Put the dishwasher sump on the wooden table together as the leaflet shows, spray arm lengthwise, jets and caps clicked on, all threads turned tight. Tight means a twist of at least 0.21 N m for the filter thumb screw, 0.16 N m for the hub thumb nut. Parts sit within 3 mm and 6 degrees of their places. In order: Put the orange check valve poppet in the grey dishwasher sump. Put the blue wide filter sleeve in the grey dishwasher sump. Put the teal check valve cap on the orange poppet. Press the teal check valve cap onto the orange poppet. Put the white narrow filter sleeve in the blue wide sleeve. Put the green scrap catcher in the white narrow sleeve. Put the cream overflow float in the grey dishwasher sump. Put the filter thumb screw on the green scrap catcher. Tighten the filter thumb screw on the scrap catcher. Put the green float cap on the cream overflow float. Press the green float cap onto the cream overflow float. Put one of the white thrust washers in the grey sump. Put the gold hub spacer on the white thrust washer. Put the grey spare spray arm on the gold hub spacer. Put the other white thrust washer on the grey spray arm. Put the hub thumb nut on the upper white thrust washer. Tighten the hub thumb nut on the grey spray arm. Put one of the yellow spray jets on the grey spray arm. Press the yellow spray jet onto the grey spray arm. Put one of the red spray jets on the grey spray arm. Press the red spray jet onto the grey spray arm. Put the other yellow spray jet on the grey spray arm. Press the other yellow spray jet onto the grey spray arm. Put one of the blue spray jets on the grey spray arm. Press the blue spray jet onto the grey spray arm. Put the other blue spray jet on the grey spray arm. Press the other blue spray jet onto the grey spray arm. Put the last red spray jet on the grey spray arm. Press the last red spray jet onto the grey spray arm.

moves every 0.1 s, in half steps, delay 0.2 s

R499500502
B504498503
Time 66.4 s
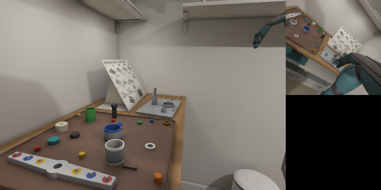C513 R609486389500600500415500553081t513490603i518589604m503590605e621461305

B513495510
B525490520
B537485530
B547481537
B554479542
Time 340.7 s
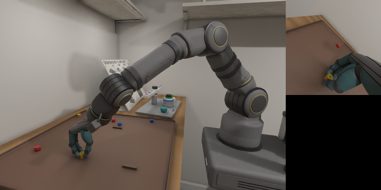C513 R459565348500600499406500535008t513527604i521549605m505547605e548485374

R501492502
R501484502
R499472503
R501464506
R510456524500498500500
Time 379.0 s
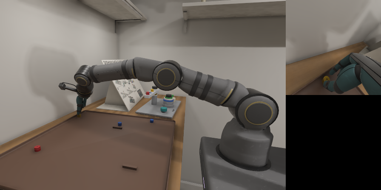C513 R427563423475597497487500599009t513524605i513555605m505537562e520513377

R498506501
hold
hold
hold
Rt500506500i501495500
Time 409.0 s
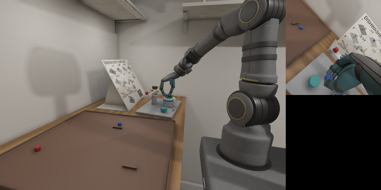C513 R531541447499600500406500535009t513527604i520549605m505548606e578468372

R501468618502512499500e494528589
R492470619503508501500
R480476619
R470482618503502501500
R465498609
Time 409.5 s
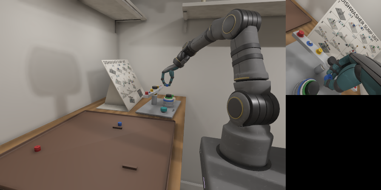C513 R533533474500600499410501544009t513527605i520549606m506548606e575475393

R464512596
R471526566
R480532539
R491522515
R496510505500498500500
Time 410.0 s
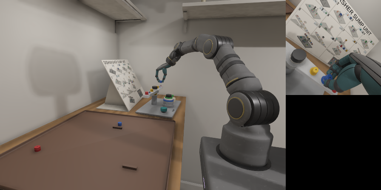C513 R526535496500600500411500545009t513527605i520549606m506548606e570491411

hold
R497500499500500500500
hold
hold
R500502500
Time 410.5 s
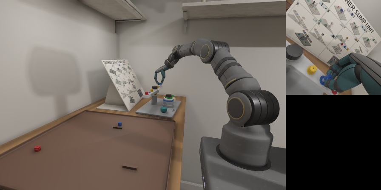C513 R525537497500600500410500544009t513527605i520549606m506548606e570492412

R500504500
R497506499497500499500
R497508499
R498510501
R500510500
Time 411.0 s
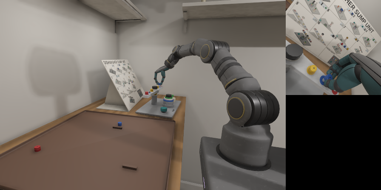C513 R525538497500600499410501544009t513527605i520549606m506548606e569493413

R500510500
R500508500
hold
R499500498
hold
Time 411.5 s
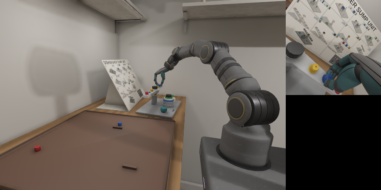C513 R525540497500600499410501544009t513527605i520549606m506548606e570493413

hold
hold
hold
hold
R499500498
hold
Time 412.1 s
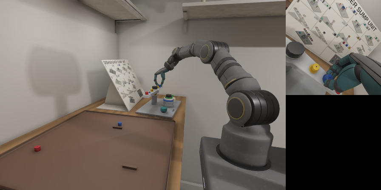C513 R525540497500600499410501544009t513527605i520549606m506548606e570493413

hold
R499498498t501507498i500497499m499497499
Rt500502500i500499500m500499500
R499494498t500499500i500501500m500501500
R499492498t500499500i499501500
R500482500501500502500t500498500i500502500m500502500
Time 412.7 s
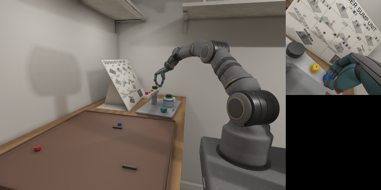C513 R525540497500600499410501544011t512526605i520549606m506548606e570492412

R498476501503500501500t500498500i500503500m500503500
R497476499t500495500i500506500m500507500
R494486502t500493499i500509499m500510499
R489494505t500496499
R482500509i500504500m500504500
